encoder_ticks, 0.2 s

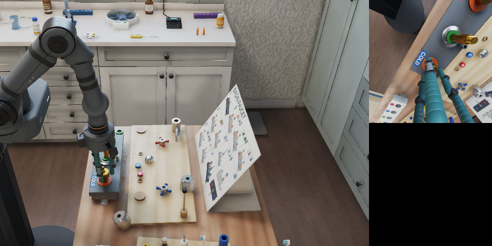R joints 77 -83 36 134 -2 12 -165, 367 -126 89, 0 0 -100, 23 97 0, 43. Torso joints 868. Base. Camera 532 -1168 1093, 9 79 -60, 100 -8 4
2927,1107,2456,3570,2023,2185,171,43,868,0,0,2048

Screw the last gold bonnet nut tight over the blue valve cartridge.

2926,1107,2456,3570,2023,2185,170,31,868,0,0,2048
